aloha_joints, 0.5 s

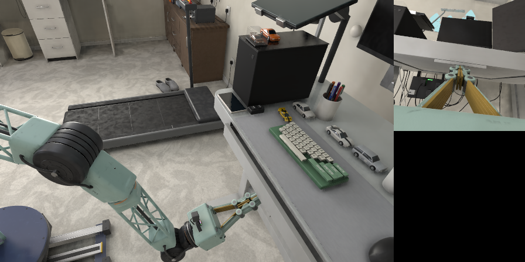R joints 25 101 55 -21 -97 10, 1108 -360 753, 88 -1 48, -1 -100 0, 0. Torso joints 143. Base. Camera 773 -738 1421, 23 73 -64, 96 -29 2
[0.430, 1.763, 0.963, -0.371, -1.692, 0.170, 0.00, 0.143, 0.000, 0.000, 0.000]

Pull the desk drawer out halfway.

[0.475, 1.714, 1.185, -0.431, -1.872, 0.114, 0.00, 0.144, 0.000, 0.000, 0.000]
